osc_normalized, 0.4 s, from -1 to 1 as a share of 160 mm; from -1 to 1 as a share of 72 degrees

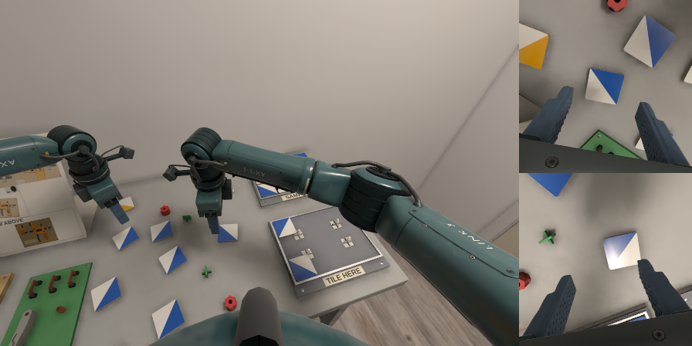R 448 106 120, 0 0 -100, 100 7 0, 66. L 475 367 114, 0 0 -100, -72 -69 0, 66. Base. Head 0 42. Camera 112 0 574, 74 0 -67, 0 -100 0

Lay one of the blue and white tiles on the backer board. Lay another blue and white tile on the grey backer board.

[0.057, -0.031, -0.087, 0.000, 0.000, 0.000, -0.20, -0.043, 0.031, -0.081, -0.001, 0.006, 0.005, -0.20, 0.000, 0.000, 0.000, 0.000, 0.000]
